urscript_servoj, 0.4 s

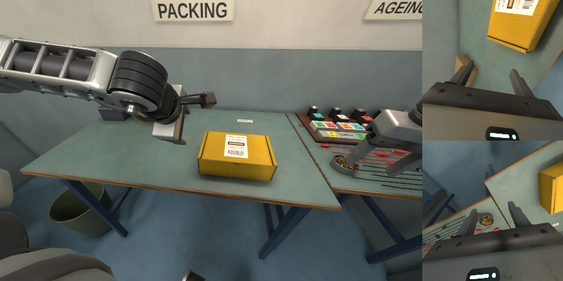R joints 105 53 -89 107 -84 92 -126, 450 -219 153, 17 4 -99, 0 100 4, 66. L joints 127 60 -109 141 -110 87 4, 402 228 175, 65 16 -74, -72 -18 -67, 80. Torso joints 302. Base. Head 22 38. Camera 120 32 387, 73 29 -62, 37 -93 0
servoj([1.8317, 0.9300, -1.5534, 1.8709, -1.4640, 1.6066, -2.1925]) # right
rq_move(101) # right
servoj([2.2179, 1.0471, -1.9072, 2.4656, -1.9242, 1.5179, 0.0743]) # left
rq_move(70) # left
set_torso([0.302])
set_base([0.000, 0.000, 0.0000])
set_head([0.3826, 0.6645])

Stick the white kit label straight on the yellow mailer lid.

halt
